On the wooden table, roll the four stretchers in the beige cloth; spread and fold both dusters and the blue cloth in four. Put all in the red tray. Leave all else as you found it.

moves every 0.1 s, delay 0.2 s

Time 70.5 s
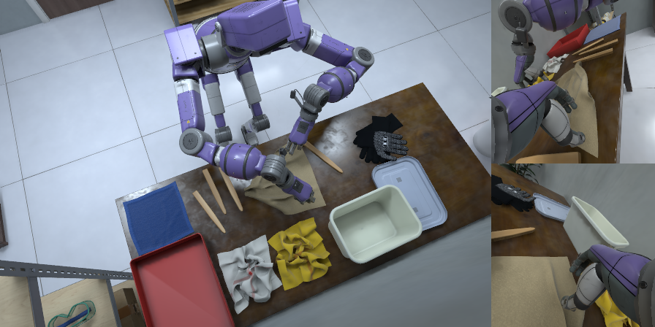C569 R550785330502600499591498458051t515514624i523580625m506580625r490540566e460752367 L546786382499600498542502591049t515485624i524421625m507421626r490460566e609757456

R517509500 L501509503
R515510500 L500508503
R514510499 L500508503
R513510499 L501509503
R511510499 L501509502
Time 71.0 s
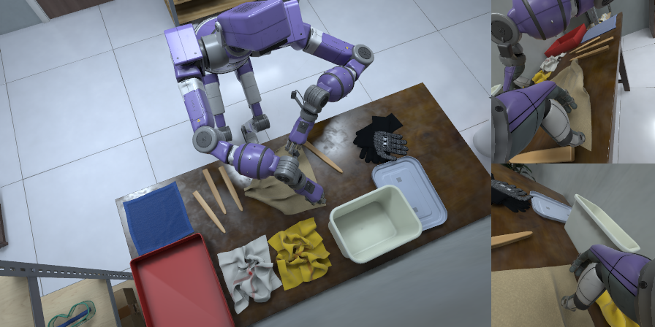C569 R560790330502600499590498456051t515514624i523580625m506580625r490540566e470753370 L546791384498600498543503590049t515485624i524421625m507421626r490460566e610759459

R509510498 L500508501
R506509498 L500506501
R504506499 L500505500
R502503499 L500503500
L500501500
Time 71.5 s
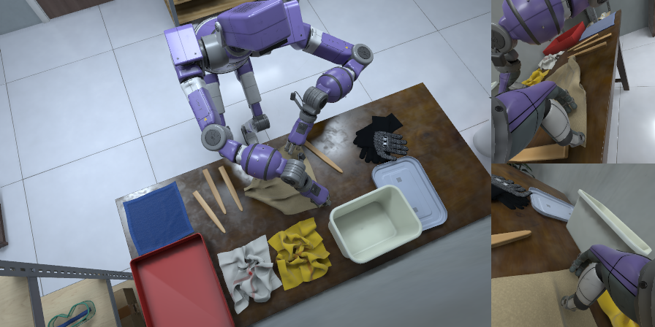C569 R564795329502600499590498457051t515514624i523580625m506580625r490540566e475754372 L547795385498600498543503590049t515485624i524421625m507421626r490460566e610760461

hold
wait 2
R499501500 L500501500
R500503500 L500503500
R500504500 L500504500
R500504500t500502500i500497500m500497500 L500504500t500498500i500502500m500502500
